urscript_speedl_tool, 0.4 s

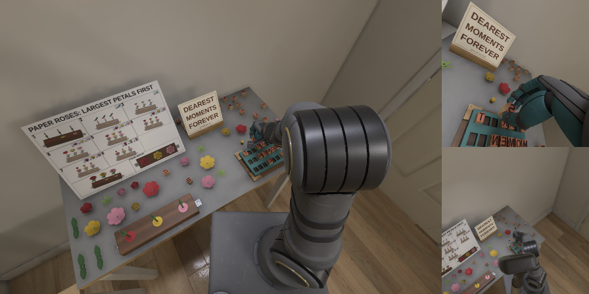R 121 606 424, -11 99 3, -11 -5 99, 15, tips 13 25 104, 20 52 106, 5 52 105. Base. Head 1 57. Camera 738, 0 84 54, 100 0 0

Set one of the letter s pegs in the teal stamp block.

speedl(in_tool([-0.011, 0.004, 0.109, -0.08, 0.17, -0.74]), a=5)
rq_move(253)
set_thumb([0.000, 0.000, 0.000])
set_index([0.000, 0.000, 0.000])
set_middle([0.000, 0.000, 0.000])
set_base([0.000, 0.000, 0.000])
set_head([0.00, 0.00])
